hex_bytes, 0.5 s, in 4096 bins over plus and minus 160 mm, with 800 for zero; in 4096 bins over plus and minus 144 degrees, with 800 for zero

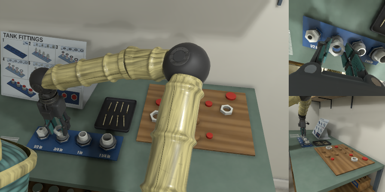R -334 783 688, 0 100 0, 99 0 -15, 42. Base. Camera 869, -1 67 74, 100 1 0

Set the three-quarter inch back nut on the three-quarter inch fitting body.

83D7EB881800800800AB4800800800
